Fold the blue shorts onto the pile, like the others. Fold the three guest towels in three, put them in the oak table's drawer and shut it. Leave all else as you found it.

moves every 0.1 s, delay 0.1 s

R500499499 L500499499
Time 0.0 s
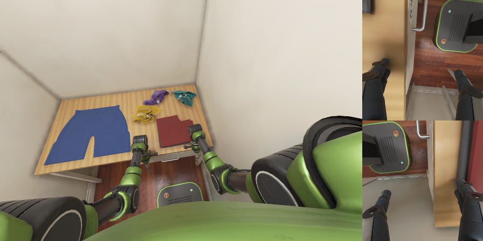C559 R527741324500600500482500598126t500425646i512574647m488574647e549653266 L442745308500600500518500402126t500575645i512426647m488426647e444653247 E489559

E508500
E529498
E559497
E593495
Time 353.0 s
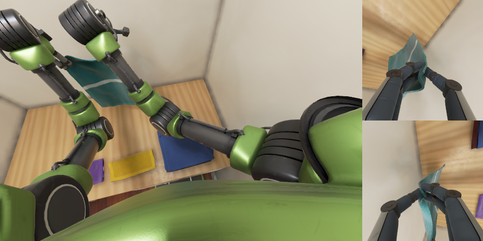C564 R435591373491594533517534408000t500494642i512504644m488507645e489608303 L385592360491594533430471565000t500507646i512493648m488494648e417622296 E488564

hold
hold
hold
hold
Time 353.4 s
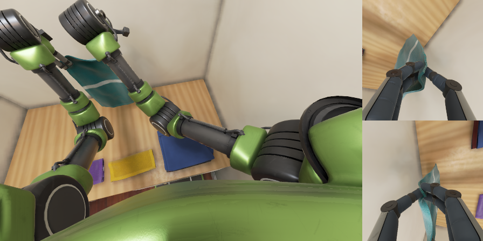C564 R435591373491594533517534408000t500494642i512504644m488507645e489608303 L385592360491594533430471565000t500507646i512493648m488494648e417622296 E488564

hold
hold
hold
hold
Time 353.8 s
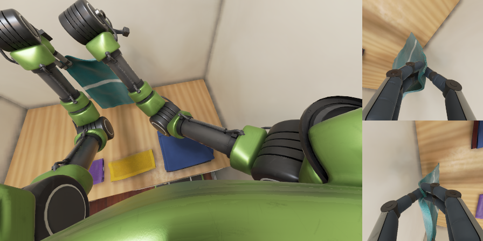C564 R435591373491594533517534408000t500494642i512504644m488507645e489608303 L385592360491594533430471565000t500507646i512493648m488494648e417622296 E488564

hold
hold
hold
hold
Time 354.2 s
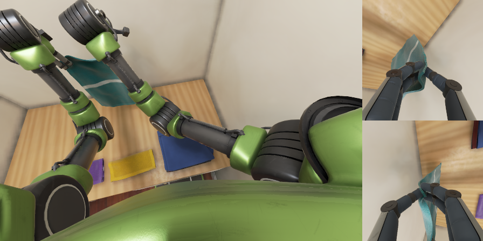C564 R435591373491594533517534408000t500494642i512504644m488507645e489608303 L385592360491594533430471565000t500507646i512493648m488494648e417622296 E488564

hold
hold
hold
hold
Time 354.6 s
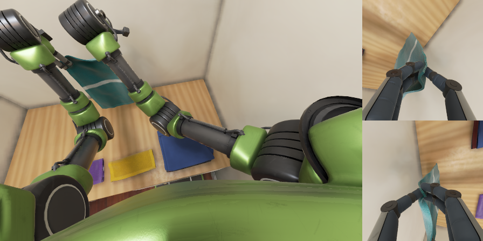C564 R435591373491594533517534408000t500494642i512504644m488507645e489608303 L385592360491594533430471565000t500507646i512493648m488494648e417622296 E488564

hold
hold
hold
hold
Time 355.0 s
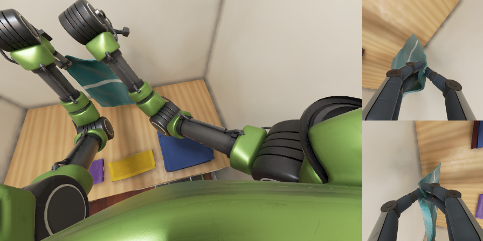C564 R435591373491594533517534408000t500494642i512504644m488507645e489608303 L385592360491594533430471565000t500507646i512493648m488494648e417622296 E488564

hold
hold
hold
hold
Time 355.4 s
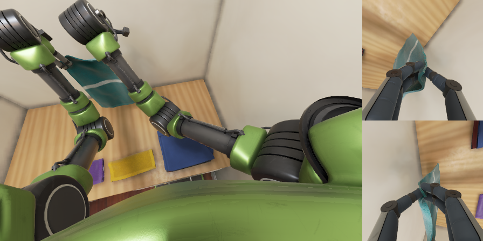C564 R435591373491594533517534408000t500494642i512504644m488507645e489608303 L385592360491594533430471565000t500507646i512493648m488494648e417622296 E488564

hold
hold
hold
hold
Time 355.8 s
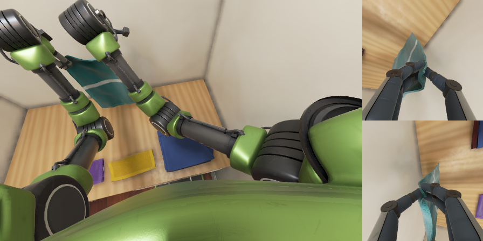C564 R435591373491594533517534408000t500494642i512504644m488507645e489608303 L385592360491594533430471565000t500507646i512493648m488494648e417622296 E488564

hold
hold
hold
hold
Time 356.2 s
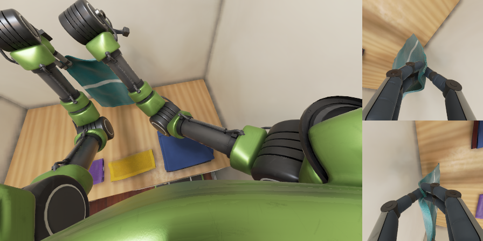C564 R435591373491594533517534408000t500494642i512504644m488507645e489608303 L385592360491594533430471565000t500507646i512493648m488494648e417622296 E488564

hold
hold
hold
R501501499 L501501498
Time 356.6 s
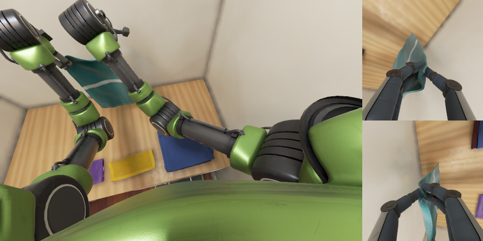C564 R435591373491594533517534408000t500494642i512504644m488507645e489608303 L385592360491594533430471565000t500507646i512493648m488494648e417622296 E488564

R501504499500499500500 L501504498
R501508499 L501510498499500500500
R501513498499499500500 L501516498
R501519498 L500524498498499499500
